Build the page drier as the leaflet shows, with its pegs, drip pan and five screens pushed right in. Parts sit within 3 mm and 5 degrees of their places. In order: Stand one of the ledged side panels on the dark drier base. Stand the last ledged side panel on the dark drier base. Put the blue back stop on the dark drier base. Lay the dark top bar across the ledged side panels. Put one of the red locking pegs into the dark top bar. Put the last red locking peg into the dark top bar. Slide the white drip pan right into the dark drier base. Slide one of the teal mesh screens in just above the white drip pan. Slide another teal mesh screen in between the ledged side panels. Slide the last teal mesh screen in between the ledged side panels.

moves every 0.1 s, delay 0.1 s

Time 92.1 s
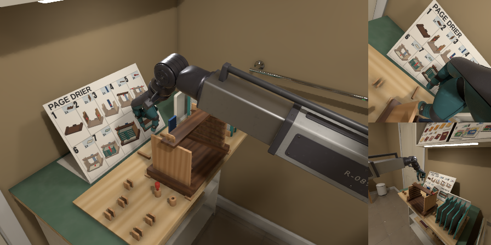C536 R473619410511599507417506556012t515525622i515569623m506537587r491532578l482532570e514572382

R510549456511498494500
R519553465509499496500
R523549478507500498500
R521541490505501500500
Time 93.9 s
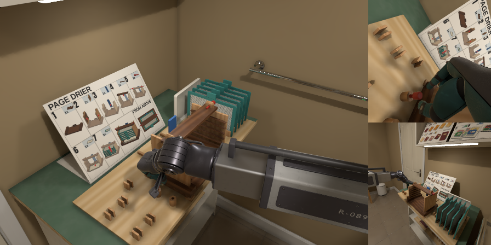C536 R482653389519594529417500556011t515526622i515569623m506537587r491532578l482532570e521605355

Rt500505500
Rt500505500
Rt500505500i499500500
Rt500505500i500502501
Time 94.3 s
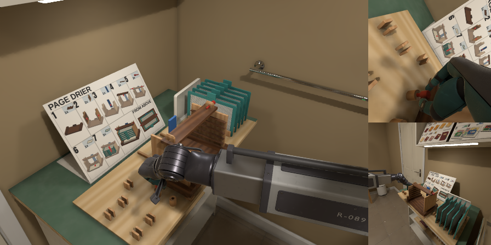C536 R482656389519594529417500556003t515531622i516562622m506537587r491532578l482532570e521606355

Rt500505500i500501500
Rt500505500i501498500
Rt500500499i499500500
Rt500504498i500497500m500499499r500499499l500501500
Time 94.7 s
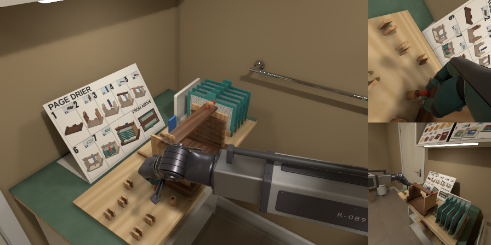C536 R482656389519594529417500556000t515536623i516564623m506537587r491532578l482532570e522606355

Rt501509496i501491498m501498496r500499496l501500497
Rt501513495i502487497l502499496
Rm500498496r500499496l502499496
R500498501m500498496r500499496l502499496
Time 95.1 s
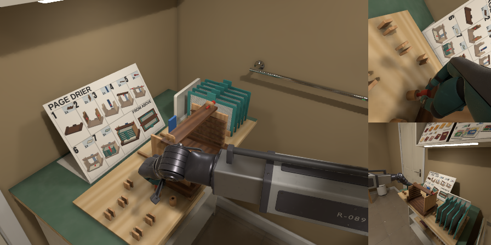C536 R482656389519594529417500556000t515537621i516563622m507535584r491531576l482532568e521606355

R500487501m500498496r500499496l501499496
R500476501501500499500m500499496r500499496l501499496
R500474500506499496500m500499496r500499496l501499496
R499478499512498492500m500499496r500499496
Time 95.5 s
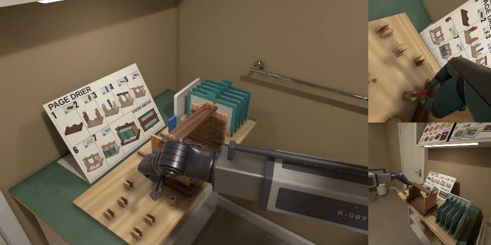C536 R482650389520593530417500555000t515537621i516563622m507533579r491530572l484530562e521600353

R497481497519498487500m500499496r500499496l500500498
R495482495525498482500m500499496r500499496l500501498
R494482494529498480500
R495482493530498480500m500500497r500500496l500501499
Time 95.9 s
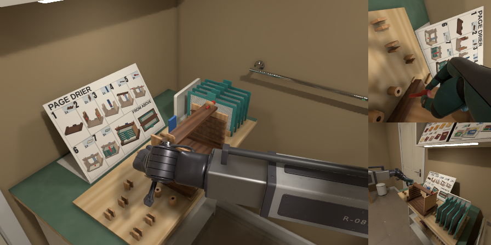C536 R481641388536575556415501553000t515537621i516563622m507532574r492528568l483530558e512601341

R495483493530499481500
R495483492530500481500m500500497r500500497l500500499
R495483491531500480500
R496483492531500480500
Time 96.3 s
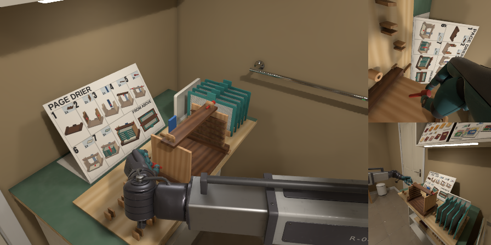C536 R480632386550534580415501553000t515537621i516563622m507532571r492528565l483531557e503611329

R498483495530501481500m500501499r500501497
R500485498529502483500
R503489503524503486500
R505494507518503489500
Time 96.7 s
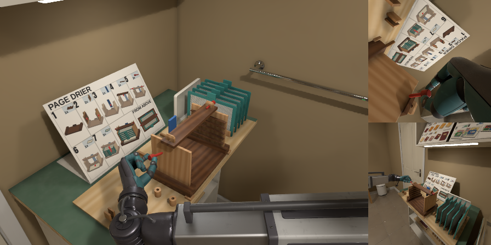C536 R479624383554487583416500554000t515537621i516563622m507533570r492529564l483531556e500623326

R504498507510502493500
hold
R500500502501500499500
hold
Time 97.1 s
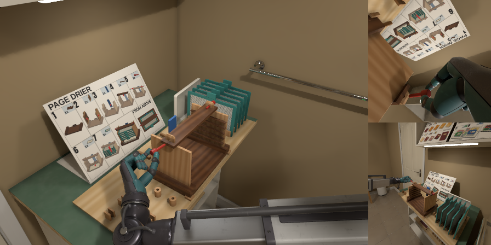C536 R481622385554472579417500556000t515537621i516563622m507533570r492529564l483531556e501627327

hold
R505502505503496498500
R508504508505492497500
R507503506504494497500
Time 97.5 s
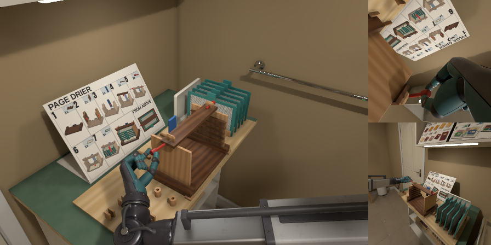C536 R481622385552470580416500555000t515537621i516563622m507533570r492529564l483531556e502628328

R503502503
hold
hold
hold
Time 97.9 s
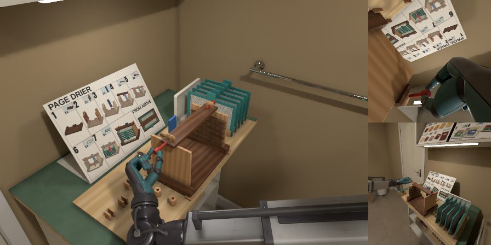C536 R483623387547465581414500550000t515537621i516563622m507533570r492529564l483531556e507630329

R501499503500499500500
R503499505
R504500506
R504501506
R503501506
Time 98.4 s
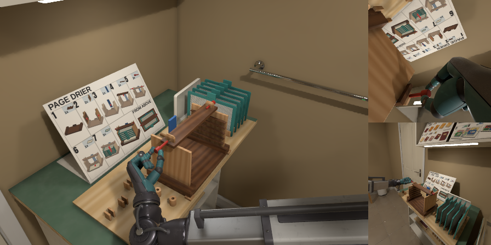C536 R484623388546465582413500550000t515537621i516563622m507533570r492529564l483531556e508630331

R503500506
R503500506
R503500506
R503500506
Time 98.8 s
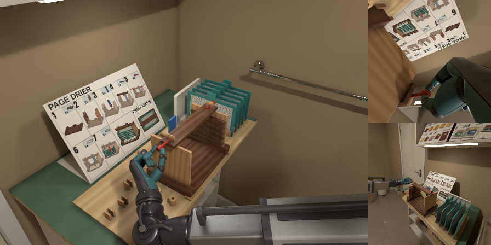C536 R485623390546465582413500550000t515537621i516563622m507533570r492529564l483531556e510630332

R503500506
R503500506
R503500506
R504500506
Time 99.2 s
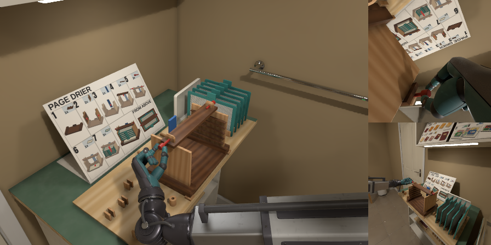C536 R486623392546465582413500550000t515537621i516563622m507533570r492529564l483531556e510630334

R504500506t502511496i502488497
R503501506
R503501506
R503500505
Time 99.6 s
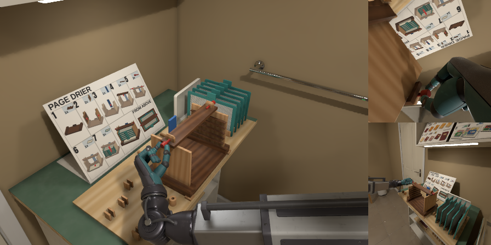C536 R487623394546465581413500550000t516537621i516562622m507533570r492529564l483531556e512630336

R503500505
hold
hold
hold
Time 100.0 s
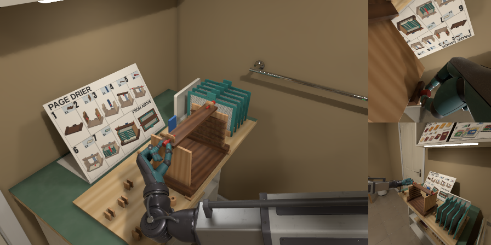C536 R488623396546465582413500550000t516537621i516562622m507533570r492529564l483531556e513630336

Rt501506498i501494499r500500499
Rt500501500i500501500r500500501
Rt500499500r499500500
Rt500499500r500500499
Rt500499500i500500499r500500499
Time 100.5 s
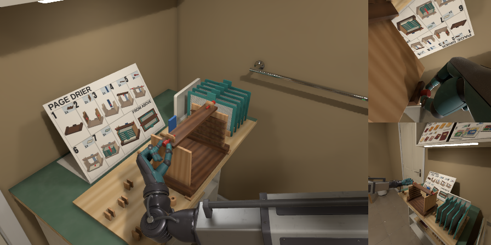C536 R488623395546465582413500550000t515536622i516564623m507533570r492529564l483531556e513630336

Rt500499500i500501500
Rt500495499i500505500m500500501r500500501l500500501
Rt500490500i499508501m500502505r500500505l500500505
Rm500501510r499501510l500499507
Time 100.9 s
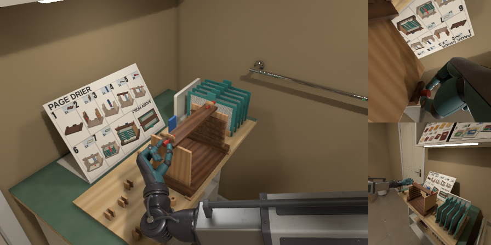C536 R488623395546465582413500550002t515533621i516567622m507533571r492529565l483530557e513630336

Rm500500510l500501507
R497500497i499500500m500502509r499501506l500501505
R491500487i500498500r500502505l500502507
R489500485m499502504l500502507
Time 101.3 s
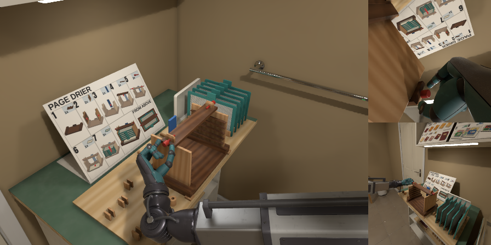C536 R488623395546465582413500550012t515525622i515572623m507534581r491530574l482531564e512630336

R493500492m499501503l500501502
Rl500501502
Rm500501502l500500502
hold
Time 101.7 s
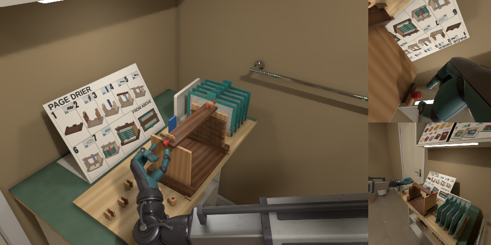C536 R485623391546465582413500550013t515525622i515570623m506536586r492532578l482532570e510630332

Rt500499501i500502500m500500502
Rt500492502i501510500m499505507
Rt500480502i502520499m498525528
Rt500472500i504526497m499548535
Rt500473498i507524496m500554527
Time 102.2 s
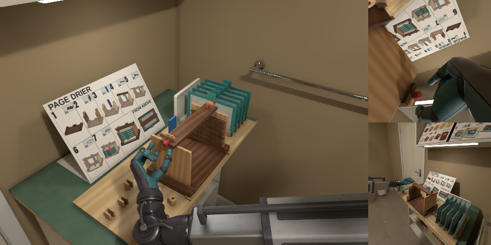C536 R485623391546465582413500550038t515513624i517584623m505549605r492532578l482532570e510630332

Rt500482498m502546511
Ri504507498m502527501
hold
hold
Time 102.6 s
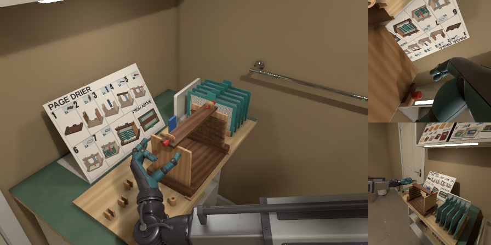C536 R485623391546465582413500550093t515491622i523603619m506603624r492532578l482532570e510630332

R497483504493502503500t500503500i501497501m500497500
R495467512485504507500t500507500i500494502m500494500
R498462532477506510500t500510500i500491503m500491500
R502470554474506511500t500511500i500492503m500490500
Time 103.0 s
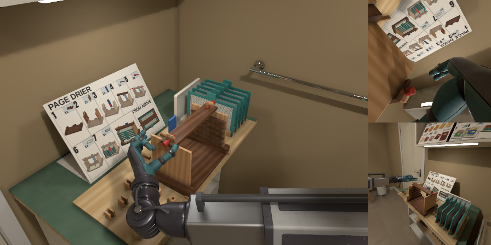C536 R484614396553485584416503554087t515496622i524598621m506599623r492532578l482532570e506613336

R504480567473505513500t500511500i500492502m500489500
R503489572474504514500t500511500i500492502m500489500
R504495573475503514500t500510500i500490501m500489500
R506499573477502514500t500508500i500489501m500489500
